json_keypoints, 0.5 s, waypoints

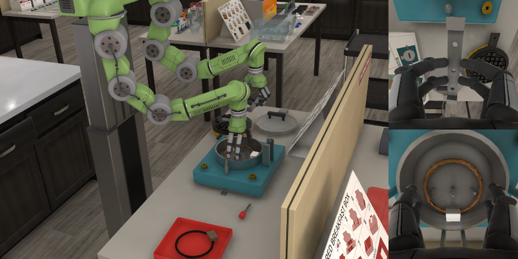R 459 39 115, 0 0 -100, -2 100 0, 126, tips 19 -74 147, 18 72 148, -18 73 147, -18 -73 147. L 444 275 200, 0 0 -100, -100 0 0, 17, tips 18 17 129, 18 -15 130, -18 -16 130, -18 17 130. Base. Camera 1077 -1464 1092, -42 77 -48, 89 44 -7
{"right": {"points": [458.4, 38.7, 235.4, 460.0, -33.9, 115.1, 457.1, 112.2, 115.7], "thumb": [19.0, -73.7, 147.4], "index": [18.4, 71.8, 147.7], "middle": [-18.4, 72.6, 147.4], "ring": [-18.4, -73.3, 147.2]}, "left": {"points": [443.5, 275.8, 320.2, 425.4, 275.5, 200.2, 461.9, 275.4, 200.2], "thumb": [18.2, 17.5, 129.2], "index": [18.4, -15.1, 130.2], "middle": [-18.4, -15.5, 130.4], "ring": [-18.4, 16.5, 130.2]}, "base": [0.0, 0.0, 0.000]}

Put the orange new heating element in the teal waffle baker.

{"right": {"points": [458.6, -8.3, 283.7, 492.2, -72.8, 163.5, 424.2, 56.4, 163.9], "thumb": [19.0, -73.5, 147.6], "index": [18.4, 73.8, 146.7], "middle": [-18.4, 73.6, 146.9], "ring": [-18.4, -73.7, 146.3]}, "left": {"points": [447.0, 211.8, 309.9, 436.3, 211.4, 189.9, 458.2, 211.4, 189.9], "thumb": [18.2, 14.9, 128.5], "index": [18.4, -8.1, 126.3], "middle": [-18.4, -8.7, 126.7], "ring": [-18.4, 9.2, 126.7]}, "base": [-0.2, 0.1, 0.000]}
